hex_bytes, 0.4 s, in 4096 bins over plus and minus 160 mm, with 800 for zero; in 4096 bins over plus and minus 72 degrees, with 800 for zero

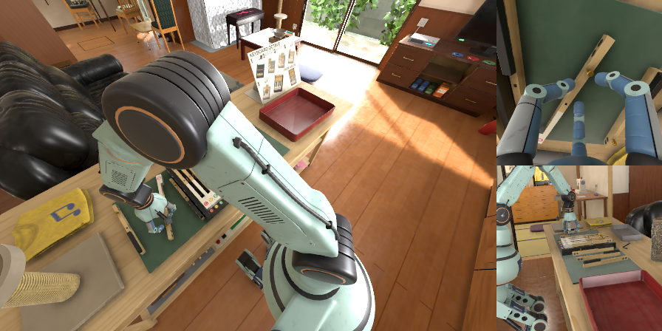R -318 624 200, 0 100 -1, -90 -1 -44, 40, tips 0 -15 146, 30 17 147, -30 17 147. Base. Camera 673, 0 82 57, 100 0 0

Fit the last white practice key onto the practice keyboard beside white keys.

7F08028C3800800800B77800800800800800800800800800800800800
